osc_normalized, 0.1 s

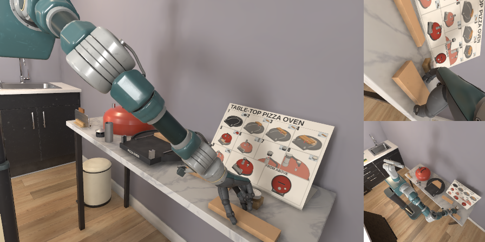R 383 -682 884, 2 -55 -84, 100 3 0, 67, tips 15 6 124, 24 88 125, 6 88 125, -10 40 66, -22 39 59. Base. Camera -134 -888 1284, 72 65 -26, 69 -72 9

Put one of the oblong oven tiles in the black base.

[-0.002, -0.003, -0.005, 0.000, 0.000, 0.000, -0.41, 0.000, 0.000, 0.000, 0.000, 0.000, 0.000, 0.000, 0.000, 0.000, 0.000, 0.000, 0.000, 0.000, 0.000, 0.000, 0.000, 0.000, 0.000]
